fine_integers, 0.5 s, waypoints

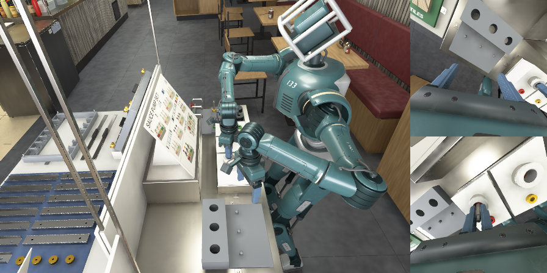R 367 161 179, 0 0 -100, -36 -93 0, 11. L 323 411 250, 0 1 -100, 35 -94 -1, 90. Base. Camera 418 992 913, 4 -79 -61, -100 0 -6
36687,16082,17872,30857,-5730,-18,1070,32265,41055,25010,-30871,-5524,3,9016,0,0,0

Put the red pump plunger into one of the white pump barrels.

36673,16083,17745,30857,-5730,-18,2670,32290,41057,25053,-30858,-5544,-10,9016,1,0,0
